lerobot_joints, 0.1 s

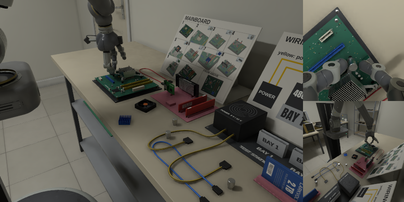R joints 5 27 34 121 -31 33 -16, 502 222 60, 12 13 -98, 61 77 17, 20, tips 0 -23 176, 30 107 171, 0 20 178, -30 106 171. Torso joints 699. Camera 143 -760 434, 44 76 -47, 86 -51 -2
{"j1.pos": 4.8, "j2.pos": 26.5, "j3.pos": 33.7, "j4.pos": 121.0, "j5.pos": -30.8, "j6.pos": 33.5, "j7.pos": -16.2, "grip.pos": 13, "thumb_x.pos": 0.0, "thumb_y.pos": -23.1, "thumb_z.pos": 176.0, "index_x.pos": 30.3, "index_y.pos": 106.8, "index_z.pos": 171.1, "middle_x.pos": 0.0, "middle_y.pos": 20.0, "middle_z.pos": 177.5, "ring_x.pos": -30.3, "ring_y.pos": 106.2, "ring_z.pos": 170.8, "t1.pos": 699.2}

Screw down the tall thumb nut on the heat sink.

{"j1.pos": 12.7, "j2.pos": 30.4, "j3.pos": 41.6, "j4.pos": 118.6, "j5.pos": -33.1, "j6.pos": 38.4, "j7.pos": -39.6, "grip.pos": 10, "thumb_x.pos": 0.0, "thumb_y.pos": -18.1, "thumb_z.pos": 176.0, "index_x.pos": 30.3, "index_y.pos": 124.8, "index_z.pos": 157.1, "middle_x.pos": 0.0, "middle_y.pos": 15.9, "middle_z.pos": 178.5, "ring_x.pos": -30.3, "ring_y.pos": 125.2, "ring_z.pos": 156.8, "t1.pos": 699.2}
